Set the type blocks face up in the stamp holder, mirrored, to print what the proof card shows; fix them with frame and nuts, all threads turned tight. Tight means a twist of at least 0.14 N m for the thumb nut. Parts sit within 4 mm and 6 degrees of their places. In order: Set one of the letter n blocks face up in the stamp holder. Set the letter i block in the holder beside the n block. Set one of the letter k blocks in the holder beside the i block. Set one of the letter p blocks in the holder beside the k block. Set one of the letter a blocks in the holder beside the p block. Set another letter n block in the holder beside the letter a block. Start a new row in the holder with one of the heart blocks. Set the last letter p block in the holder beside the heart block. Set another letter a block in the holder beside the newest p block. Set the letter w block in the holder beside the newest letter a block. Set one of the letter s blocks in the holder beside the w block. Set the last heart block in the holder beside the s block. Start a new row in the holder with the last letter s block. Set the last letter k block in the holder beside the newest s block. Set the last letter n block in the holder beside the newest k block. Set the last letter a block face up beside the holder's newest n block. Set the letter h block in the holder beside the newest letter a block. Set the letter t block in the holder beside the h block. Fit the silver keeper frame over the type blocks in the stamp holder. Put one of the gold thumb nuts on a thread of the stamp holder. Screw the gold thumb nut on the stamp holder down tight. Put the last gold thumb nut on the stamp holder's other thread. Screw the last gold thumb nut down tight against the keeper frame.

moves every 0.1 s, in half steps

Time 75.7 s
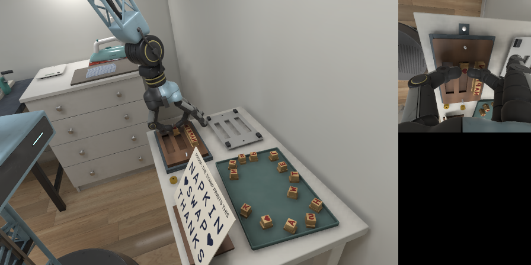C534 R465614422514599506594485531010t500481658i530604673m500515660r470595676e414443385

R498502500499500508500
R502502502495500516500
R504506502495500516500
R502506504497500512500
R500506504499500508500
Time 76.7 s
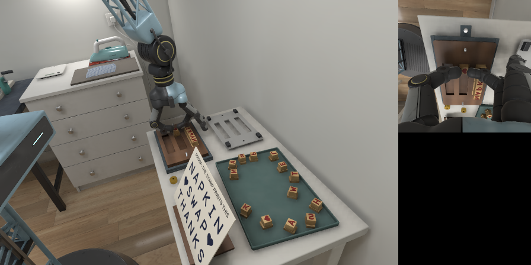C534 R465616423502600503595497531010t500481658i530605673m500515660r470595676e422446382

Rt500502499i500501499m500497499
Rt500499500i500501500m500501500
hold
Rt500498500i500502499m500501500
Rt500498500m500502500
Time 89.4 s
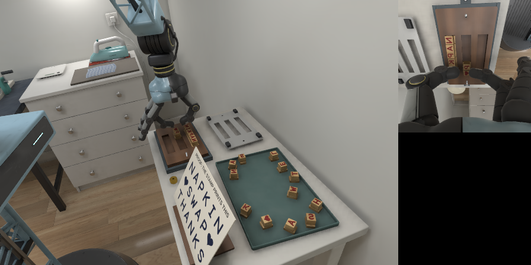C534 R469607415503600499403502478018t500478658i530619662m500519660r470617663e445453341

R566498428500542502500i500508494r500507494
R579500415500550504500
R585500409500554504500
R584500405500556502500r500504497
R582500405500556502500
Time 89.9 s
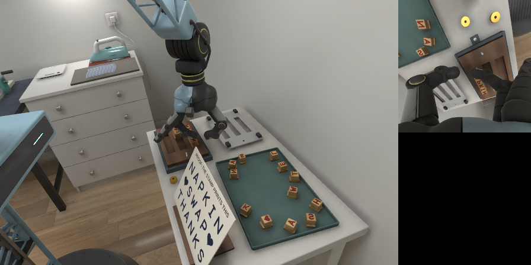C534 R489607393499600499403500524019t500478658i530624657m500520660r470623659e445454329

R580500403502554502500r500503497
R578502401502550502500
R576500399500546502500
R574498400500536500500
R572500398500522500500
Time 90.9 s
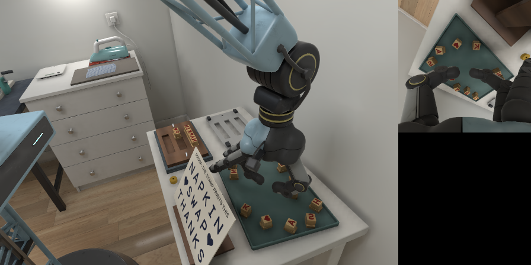C534 R525607340497600501421497561019t500478658i530624657m500520660r470625657e447464301

R552504405
R540514426
R528528452
R514530477
R505524492
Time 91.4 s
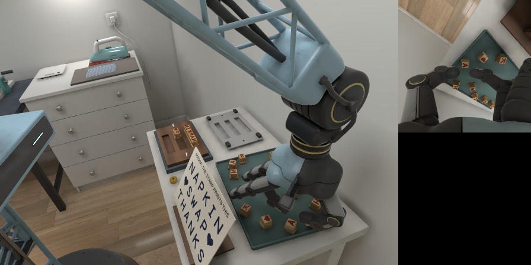C534 R533613326497600501421497561019t500478658i530624657m500520660r470625657e450471292

R500512500
R498504502
hold
hold
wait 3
R498510504502500500500
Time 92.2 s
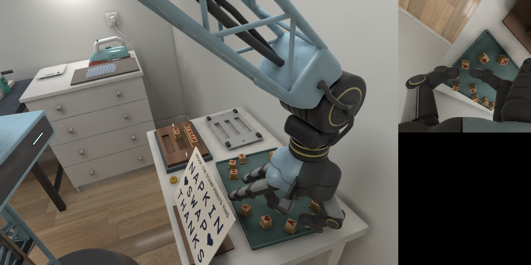C534 R533614326497600501421497561019t500478658i530624657m500520660r470625657e451472292

R497520508502498500500
R497526506
R498522502
R500516500
R502512500
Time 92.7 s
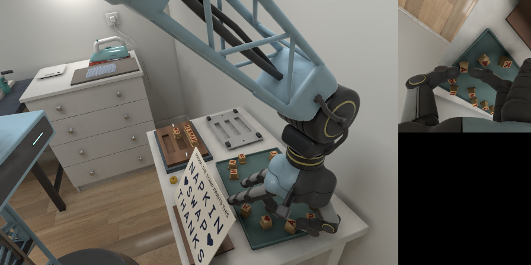C534 R533618328497600502420497560019t500478658i530624657m500520660r470625657e453475292

R500510500
R500508500t500502499m500499500
Rt500505499m500495500
R500500500t500505500
Rt500504500m500495500
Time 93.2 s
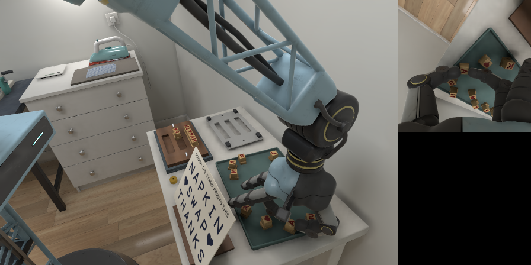C534 R533620328498600502420497560012t500481658i530624657m500516660r470625657e453475292

Rt500504500m500497500
Rt500500499m500498499r500499501
Rt500502497i500497502m500493496r500494505
Rt500505496i500493506m500489494r500493506
R500498500i500493506m500489494r500492506
R500482500t500507496i500492506m500489494r500492506
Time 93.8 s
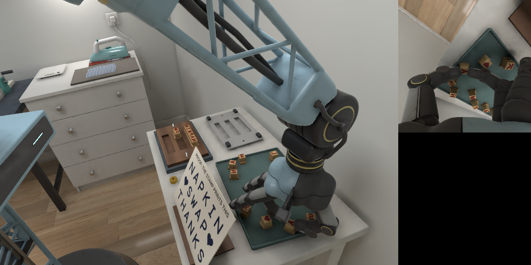C534 R533620328498600502420497560011t500481658i530619662m500515660r470618662e453475292

R500462500t500508496i500492506r500492506
R498438504500502500500i500492506r500492505
R495428512500506500500i500492505r500492505
R485444537502522502500i500493505m500488494r500492505
R475468564502538504500r500492505
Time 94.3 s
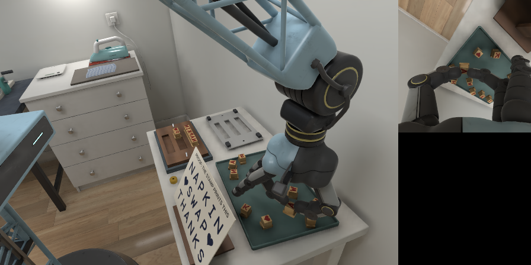C534 R532608329498600502422497563010t500481658i530608670m500515660r470607670e448467294

R464490595504556504500i500496502r500492505
R453498616504568504500i500501499r500493504
R442500623504576504500
R440500623504578504500i500498501
R434500620506578501500
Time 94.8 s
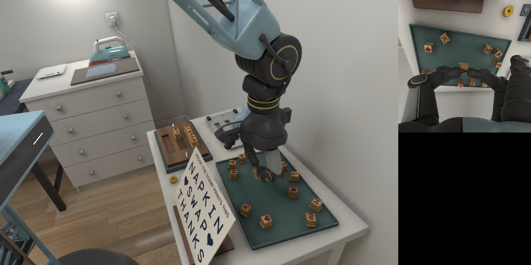C534 R519606358498600507475493597010t500481658i530606671m500515660r470597676e446457314

R427500616506576502500
R425500607506572501500
R426500596506570500500i500498501r500499500
R429500582504564500500
R432498572504556500500
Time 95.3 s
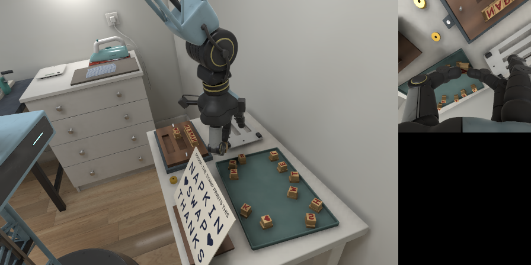C534 R501606384505599511538488592010t500481658i530601674m500515660r470596676e437446338

R435500566504550500500i500498501r500499500
R435500560504548498500e457476564
R435500558502548498500e459478558
R434500554502546498500e460482553
R436500551502546498500e460482555
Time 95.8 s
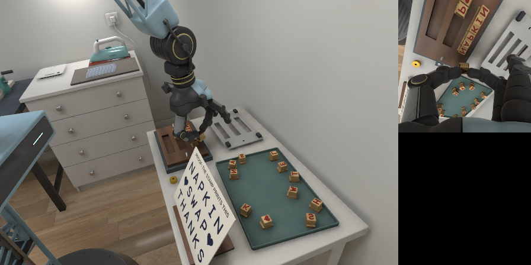C534 R485606400512599510573484566010t500481658i530600675m500515660r470595676e426440354

R436500549502544498500e458486556
R440500547500542498500e457488558
R441504543500538498500e457492560
R453510536500532498500e465496559
R464516527500524498500
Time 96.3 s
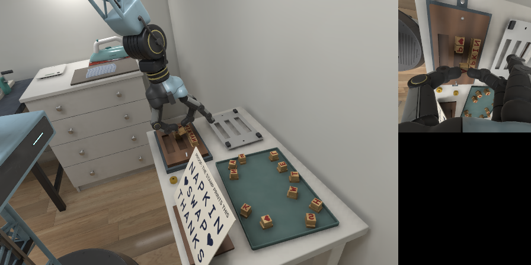C534 R471606410516598507590482539010t500481658i530600675m500515660r470595676e416438369

R481518514
R492514505500504500500
hold
hold
R500500500
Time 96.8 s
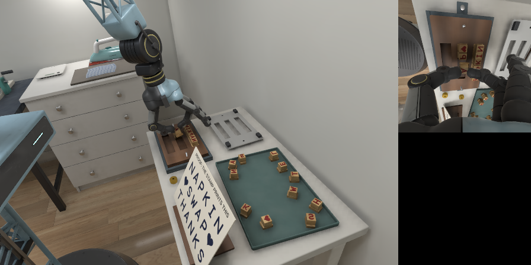C534 R468609413517598505593482531010t500481658i530600675m500515660r470595676e415439374

hold
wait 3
R500514500500498504500
R500526502500498506500
R500528502500498506500
R498516504
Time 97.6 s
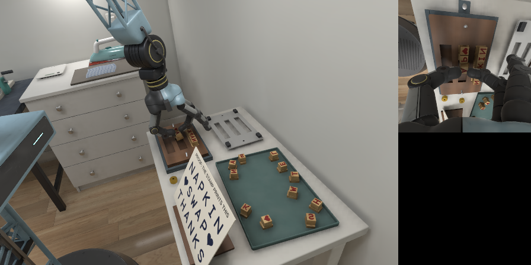C534 R468613413515599506593484532010t500481658i530600675m500515660r470595676e419441374

R496508500
R496504498
R498504498499500508500
R502504500495500516500
R506506501496500518500
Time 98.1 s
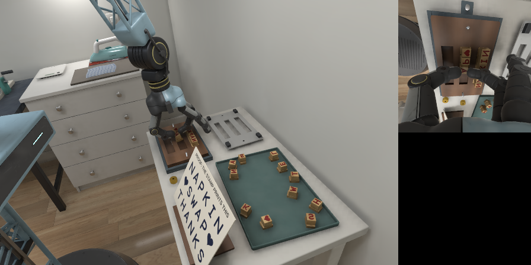C534 R467615413509600504594490533010t500481658i530600675m500515660r470595676e424443372

R504506506495500514500
R500504506
R500504504i500499500m500489495
hold
Ri500498500
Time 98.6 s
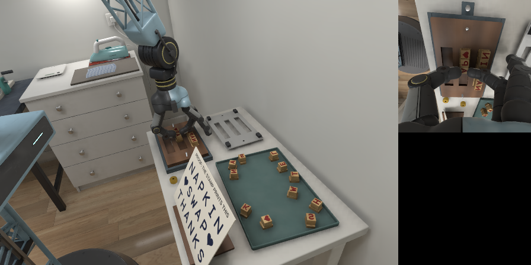C534 R468616414503600502594497533010t500482658i530598675m500515660r470595676e428446370

Rt500507496i500497501
hold
Rt500505497m500491496
Rt500502499i500501500m500497499
Rt500499500m500501500
hold
Rt500498500m500501500
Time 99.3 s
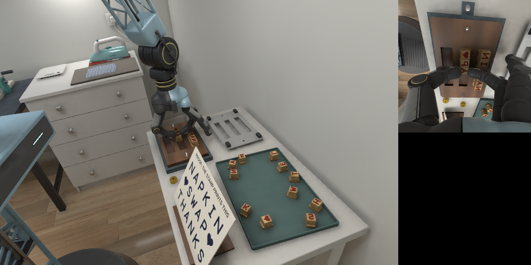C534 R468616414503600502594497533011t500481658i530597675m500516661r470595676e428446370

Rt500497500i500508496m500503500r500509496
Rt500497500i500516491m500504500r500517491
Ri500520487r500517490
R500500500i500516488r500516489
Rr500512491
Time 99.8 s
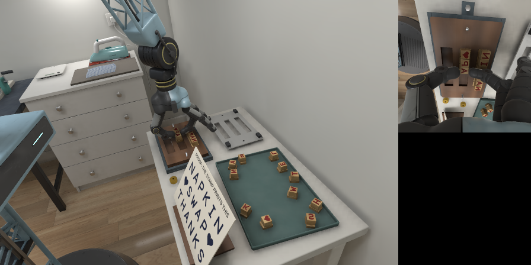C534 R468616414503600502594497533018t500478658i530616664m500519660r470613666e428446370

hold
hold
Rr500501499
R500498500m500501499
R500494500
R500480500i500501500r500501500
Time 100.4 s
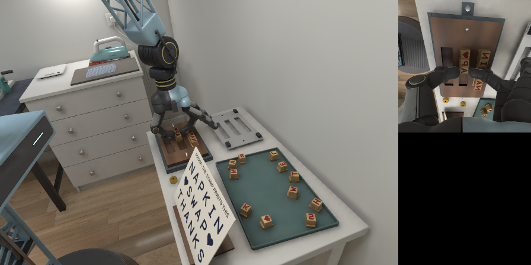C534 R468615414503600502594497533019t500478658i530621660m500520660r470621660e428445370

R502468498i500502498r500502498
R507460493500494500500i500502498r500503498
R517464485500486500500i500501499m500500501
R535476467500466500500i500503497
R556490449500450500500i500503497r500504497
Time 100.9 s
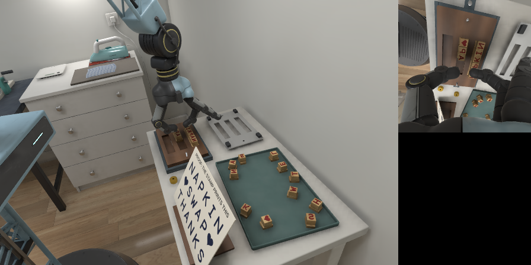C534 R471607411503600502590496544019t500478658i530620661m500520660r470622659e426442363

R569500440500440502500i500505496m500499500
R573500438500436502500i500505496e553524415
R573500436500434500500r500501499
R577498431500432500500i500503497
R578500429500428500500
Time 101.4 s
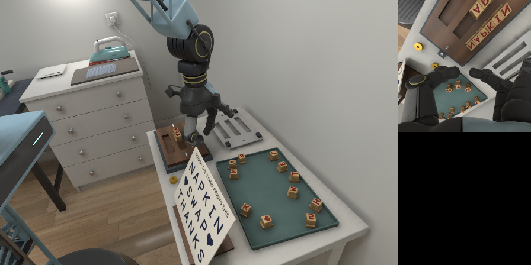C534 R491607393500600503546497589018t500478658i530624658m500520660r470625657e438447342

R584500427500426500500
R584500423500424500500
R586500423500422500500
R586500423502422498500
R586500423502422498500e533556409
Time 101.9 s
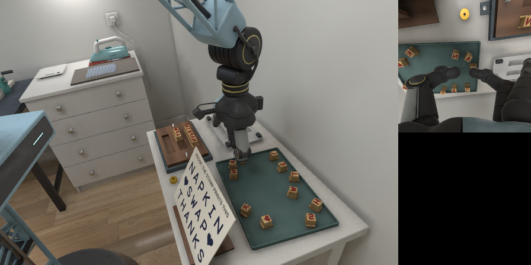C534 R513607374498600503478497598018t500478658i530624657m500520660r470625657e448458319

R586500425500422498500e531558415
R584500425500424498500e530560423
R582500427500426498500e527560434
R580502427500426498500e525562438
R579506431500428498500
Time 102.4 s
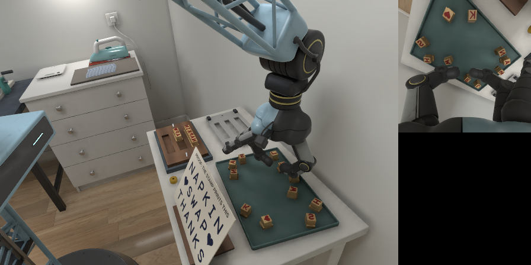C534 R534608355497600502422497562018t500478658i530624657m500520660r470625657e455474299

R562518445500444498500
R539528463498464498500
R517528485498484498500
R506522498
R500512502500500498500
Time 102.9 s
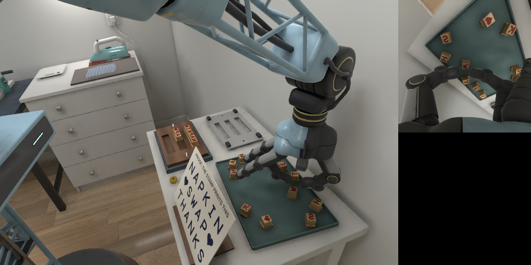C534 R541613349497600501409497542018t500478658i530624657m500519660r470625657e460484294

hold
hold
hold
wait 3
R498510504
R497522508502498502500
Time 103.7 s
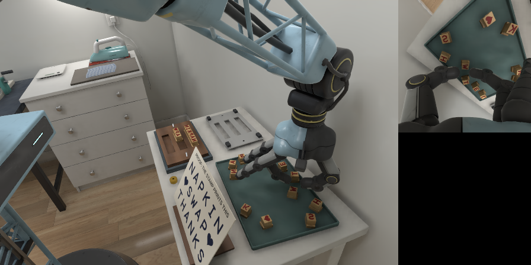C534 R541614349498600501410498542018t500478658i530624657m500519660r470625657e460484294

R497526508
R500522502
R500516500
R500514500
R500510500
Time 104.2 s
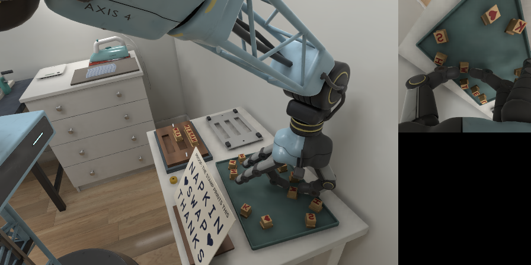C534 R541620350497600501409497542018t500478658i530624657m500519660r470625657e462488294

R500506500t500502500m500498500
Rt500505500m500495500
Rm500495500
Rt500504500m500495500
Rt500499500m500499500
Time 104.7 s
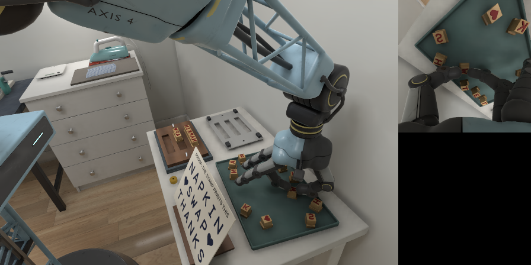C534 R541620350497600501409497542011t500482658i530624657m500516661r470625657e462488294

Rt500501498i500498502m500495497r500498502
Rt500504497i500493506m500491495r500493506
Rt500506496i500493506m500489494r500493506
R500498500i500492506r500492506
R500482500t500508496i500492506m500489494r500492506
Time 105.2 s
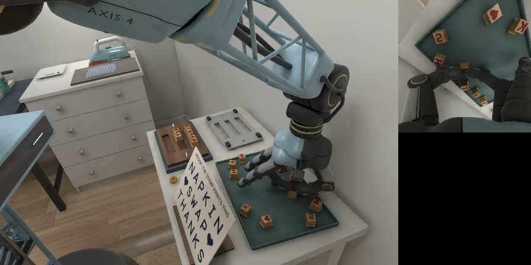C534 R541620350497600501409497542011t500481658i530617663m500515660r470618663e462488294

R498462500i500492506r500492506
R496438502500502500500i500492505r500492505e480468496
R491428507500508500500i500492505r500492505e476460498
R476444520500524502500i500492505r500492505
R457468536500540504500i500492505r500492505
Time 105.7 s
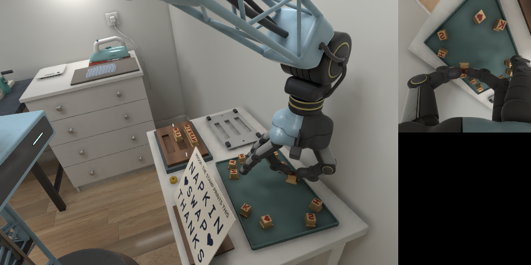C534 R539607352497600502412497548010t500481658i530605671m500515660r470606671e457479295

R438490553502560504500i500493504r500492504
R423496565504574504500
R415498569504580504500
R414500571504580504500r500496501
R413500569506580503500
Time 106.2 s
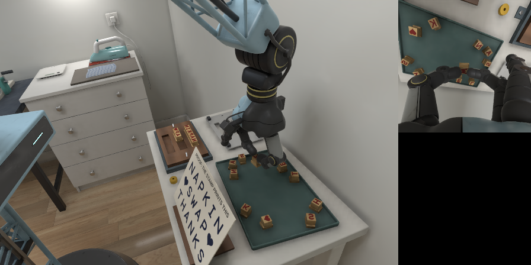C534 R520606368498600506458493591010t500481658i530599675m500515660r470597675e450464307

R413500569506582503500
R415500569506580501500
R415500569506578502500
R419500565506574500500
R426500556504568500500
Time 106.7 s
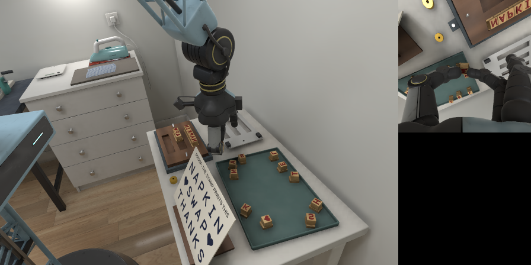C534 R498606385504599512527488595010t500481658i530598675m500515660r470594676e439449327

R434500554504560500500
R440500549504556500500
R443500545502552498500e461476563
R447500542502550498500e464480555
R449500542502548498500e466482553
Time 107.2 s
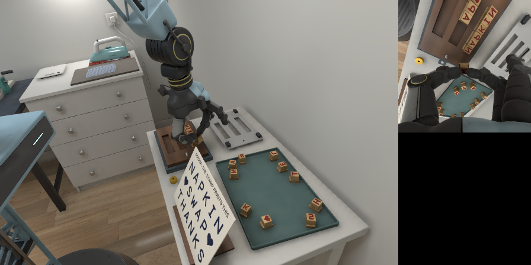C534 R483606397511599511570484570010t500481658i530598675m500515660r470594676e429441345

R449500542502546498500e467484557
R447502542502546498500e463486561
R451502538502546498500e463488563
R458510532500538498500e471494563
R470516525500528498500
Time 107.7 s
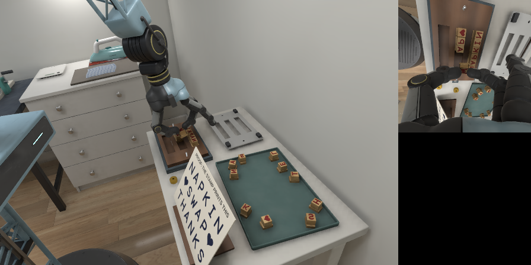C534 R471606407517598507591482537010t500481658i530598675m500515660r470594676e420438361

R483518513
R494512504500504500500
R500506500
hold
hold
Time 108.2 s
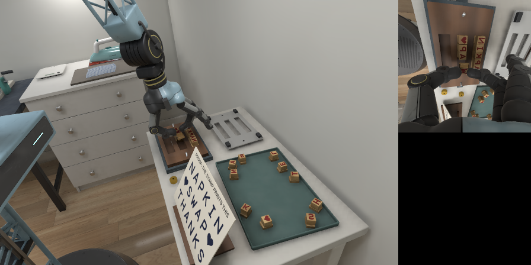C534 R469609409517598506593482531010t500481658i530598675m500515660r470594676e419439366

hold
hold
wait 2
R500504500500500502500
R498508502502498504500
R498516502502498504500
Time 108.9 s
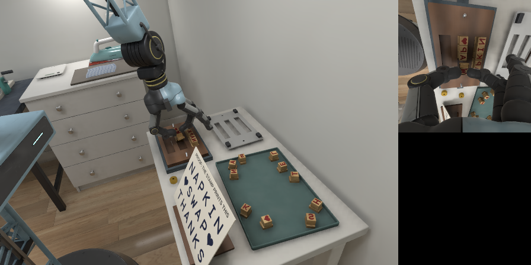C534 R469610409516599507593483532010t500481658i530598675m500515660r470594676e421439365

R498522502
R498522502
R498516502
R496508500
R494504498500500502500
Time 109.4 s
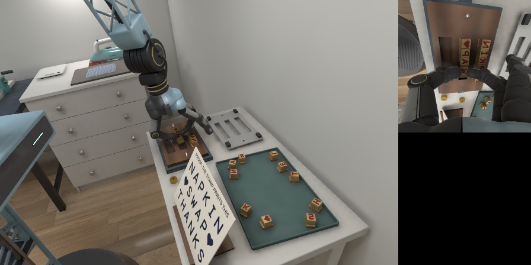C534 R468614409515599507593484532010t500481658i530598675m500515660r470594676e424442368

R498502498497500508500
R504504500495500514500
R506506501494500519500
R504506504495500516500t500508495i500499500m500489495
R502504506497500510500
